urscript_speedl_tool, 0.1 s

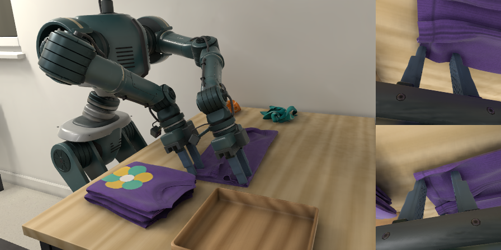R 6 384 796, 40 89 -20, 44 0 90, 36. L 129 383 742, 37 91 -19, 44 0 90, 34. Base. Camera 1203, -1 31 95, 100 4 0

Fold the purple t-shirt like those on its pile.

speedl(in_tool([0.001, 0.004, 0.001, -0.03, -0.05, 0.01]), a=5) # right
rq_move(191) # right
speedl(in_tool([0.001, 0.005, -0.001, -0.02, 0.07, 0.02]), a=5) # left
rq_move(190) # left
set_base([0.000, 0.000, 0.00])
